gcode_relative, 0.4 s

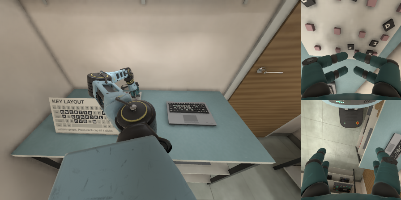R 285 -6 1236, 0 0 -100, 0 100 0, 112, tips 19 -66 131, 19 66 131, -19 66 131, -19 -66 131. L 103 743 829, 27 -3 -96, 11 99 0, 12, tips 19 14 109, 19 -14 109, -19 -14 109, -19 14 109. Base. Head 77 42. Camera 69 84 1374, 16 72 -68, 98 -22 0

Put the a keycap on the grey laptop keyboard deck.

T2 G91 G1 X0.5 Y0.2 Z-16.6 A0.4 B-0.1 C-0.5 S11.5
